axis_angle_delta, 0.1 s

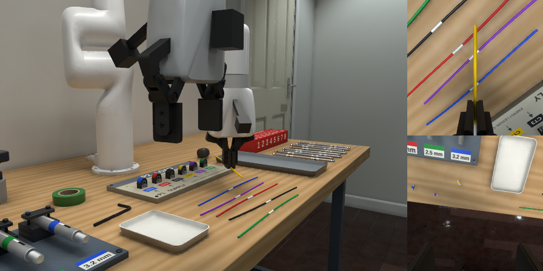R 500 -37 987, 0 0 -100, 0 100 0, 89. L 404 310 875, 0 0 -100, -79 -61 0, 3. Camera 686 -372 1033, -45 88 -15, 89 45 0

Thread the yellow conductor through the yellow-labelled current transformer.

right position: 0.0 0.0 0.0
left position: 2.0 0.2 -0.1; rotation: 0.00 0.00 1.00 27.5; gripper: 0.6
